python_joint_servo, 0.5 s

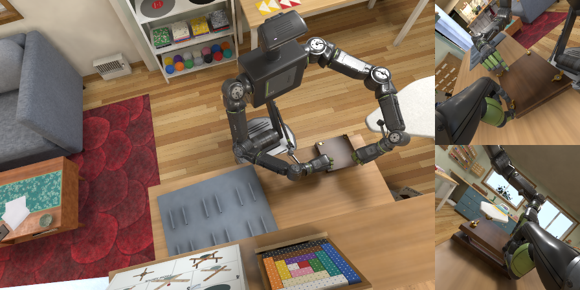R joints 33 13 -36 81 92 -58 -65, 483 68 900, 7 60 -80, 9 79 61, 0, tips 21 44 80, 17 50 125, 6 44 74, -10 40 67, -22 38 60. L joints 80 36 -87 59 121 -78 -86, 544 199 923, 1 1 -100, 23 97 1, 7, tips 15 -31 124, 16 -63 125, 7 -43 72, -10 -41 63, -22 -40 57. Torso joints 444. Base. Camera 728 -483 2226, -42 7 -91, 44 89 -14
right.servo_j([0.577, 0.236, -0.621, 1.420, 1.603, -1.007, -1.128])
right.gripper.move(0.000)
right.move_thumb(0.021, 0.044, 0.080)
right.move_index(0.017, 0.050, 0.125)
right.move_middle(0.006, 0.044, 0.074)
right.move_ring(-0.010, 0.040, 0.067)
right.move_little(-0.022, 0.038, 0.060)
left.servo_j([1.396, 0.633, -1.521, 1.036, 2.116, -1.366, -1.502])
left.gripper.move(0.007)
left.move_thumb(0.015, -0.031, 0.124)
left.move_index(0.016, -0.063, 0.125)
left.move_middle(0.007, -0.043, 0.072)
left.move_ring(-0.010, -0.041, 0.063)
left.move_little(-0.022, -0.040, 0.057)
torso.move(0.444)
base.move(0.000, 0.000, 0.000)

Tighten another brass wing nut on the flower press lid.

right.servo_j([0.577, 0.230, -0.625, 1.402, 1.600, -1.007, -1.137])
right.move_index(0.016, 0.053, 0.125)
right.move_ring(-0.010, 0.040, 0.066)
left.servo_j([1.639, 0.874, -1.915, 1.575, 1.809, -0.649, -0.321])
left.gripper.move(0.012)
left.move_thumb(0.014, -0.028, 0.125)
left.move_index(0.016, -0.066, 0.125)
left.move_middle(0.006, -0.043, 0.074)
left.move_ring(-0.010, -0.041, 0.066)
left.move_little(-0.022, -0.040, 0.059)
